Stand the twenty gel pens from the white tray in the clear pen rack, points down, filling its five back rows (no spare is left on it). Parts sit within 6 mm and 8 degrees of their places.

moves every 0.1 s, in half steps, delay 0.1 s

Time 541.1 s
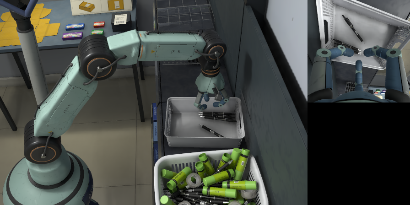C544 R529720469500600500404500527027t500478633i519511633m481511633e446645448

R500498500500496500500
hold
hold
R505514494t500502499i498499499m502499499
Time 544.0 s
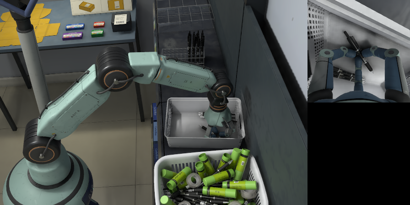C544 R537752461500600500403500523012t500484632i517508632m492503632e458656446

Rt500501499i498500499m502500499
Rt500504498i494498497m504499497
Rt500506497i491496495m507497494
Rt500506497i490496495m508497494
R502498502i490496495m509497494
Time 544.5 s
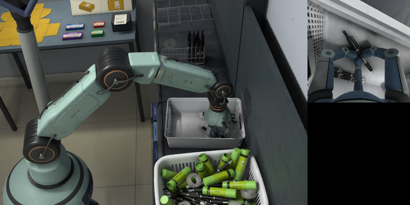C544 R537752461500600500403500523007t500488630i515507631m494501631e458656446

R502488502t500503498m508498495
R500470500
R500452500
R500432500
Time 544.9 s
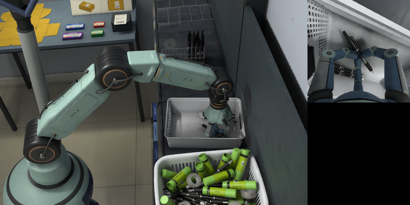C544 R537746461500600500403500523007t500488630i515507631m494501631e457654446

R500418500
R500414500
R500422500
R500444500
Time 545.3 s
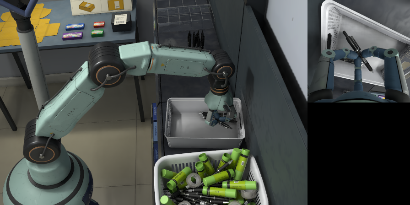C544 R537728461500600500403500523007t500488630i515507631m494501631e453650445

R500466500
R500484500
R500496500
hold
